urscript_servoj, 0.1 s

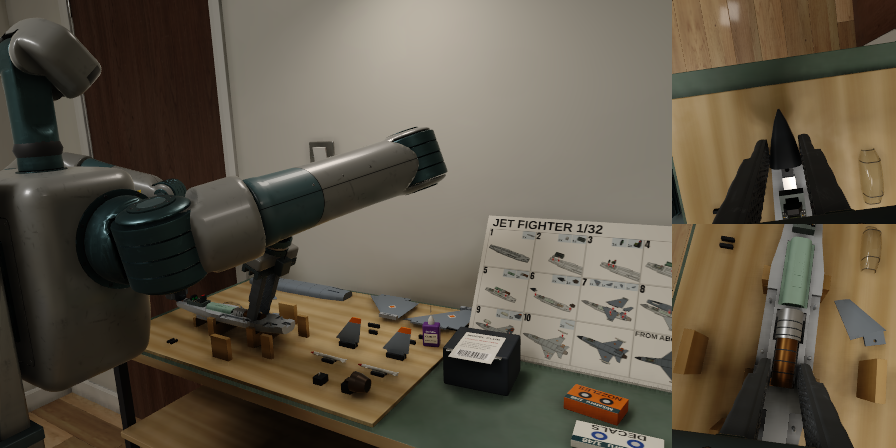R joints 101 26 -111 119 -89 49 1, 495 19 880, 0 38 -93, 100 0 0, 30. L joints 108 55 -117 124 -90 78 -23, 494 307 884, 0 7 -100, 100 0 0, 32. Torso joints 647. Base. Camera -350 -816 1315, 80 57 -20, 57 -82 -6
servoj([1.7663, 0.4492, -1.9352, 2.0733, -1.5576, 0.8569, 0.0170]) # right
rq_move(196) # right
servoj([1.8927, 0.9578, -2.0437, 2.1700, -1.5672, 1.3619, -0.3976]) # left
rq_move(192) # left
set_torso([0.647])
set_base([0.000, 0.000, 0.0000])

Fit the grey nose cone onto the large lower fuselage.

servoj([1.7632, 0.4479, -1.9380, 2.0718, -1.5617, 0.8562, 0.0181]) # right
servoj([1.8863, 0.9546, -2.0445, 2.1695, -1.5723, 1.3576, -0.3940]) # left
rq_move(198) # left
set_base([0.000, 0.000, 0.0004])
